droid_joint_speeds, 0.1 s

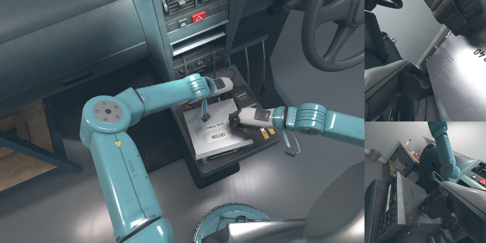R joints 56 32 -72 112 50 -36 5, 435 49 64, 15 37 -92, 32 86 40, 0, tips 14 48 122, 21 51 126, 7 50 124. L joints 99 29 -121 88 70 -18 7, 578 86 17, 24 5 -97, -42 90 -6, 14, tips 14 -34 125, 21 -55 125, 4 -69 126. Torso joints 269. Base. Camera 159 179 804, 38 5 -93, -4 -100 -7

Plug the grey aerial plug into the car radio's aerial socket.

[0.00, 0.00, 0.00, 0.00, 0.00, 0.00, 0.00, 1.00, 0.000, 0.000, 0.000, 0.000, 0.000, 0.000, 0.000, 0.000, 0.000, 0.00, 0.00, 0.00, 0.00, 0.00, 0.00, 0.00, 1.00, -0.017, 0.060, 0.019, 0.004, -0.044, 0.017, 0.000, 0.000, 0.000, 0.000, 0.000, 0.000, 0.00]
